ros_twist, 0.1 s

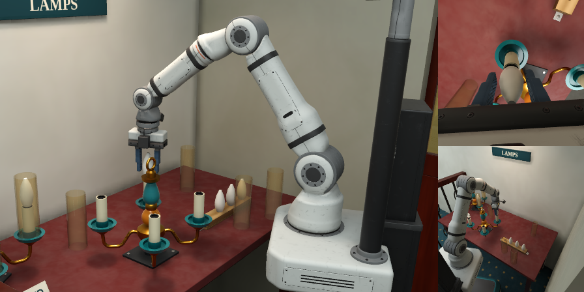R 577 -135 226, 0 0 -100, -100 3 0, 45. Camera 92 1384 809, 16 -94 -30, -98 -18 4

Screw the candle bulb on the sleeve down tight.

twist: {linear: {x: 0.003, y: -0.001, z: -0.002}, angular: {x: 0.00, y: 0.00, z: 2.07}}
gripper: {position: 0.045}
